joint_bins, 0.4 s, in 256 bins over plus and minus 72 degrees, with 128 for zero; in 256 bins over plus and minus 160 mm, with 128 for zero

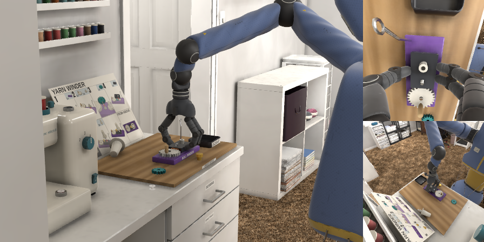R joints 119 16 -118 98 -67 25 -24, 776 -1 832, 1 0 -100, -97 -23 -1, 54, tips 0 -39 168, 15 37 166, -15 37 166. Torso joints 458. Camera -576 1587 1426, 63 -74 -23, -76 -65 0

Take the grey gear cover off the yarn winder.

129 128 129 128 127 130 127 64 128 129 125 128 128 126 128 127 126 128
